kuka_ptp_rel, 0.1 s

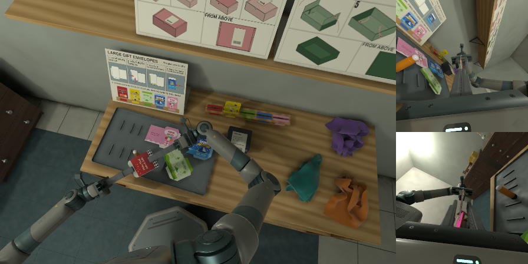R joints 20 41 -35 99 -52 71 -16, 451 -97 206, -22 97 -10, 34 -2 -94, 30. L joints 15 44 -58 112 -23 25 128, 428 0 195, 22 -97 10, -34 2 94, 0. Torso joints 820. Base. Camera 179 -219 1131, 34 -10 -93, -26 -96 1

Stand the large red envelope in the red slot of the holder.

R: PTP_REL {A1 -0.22, A2 -0.16, A3 -0.18, A4 0.44, A5 -0.28, A6 -0.45, A7 0.15}
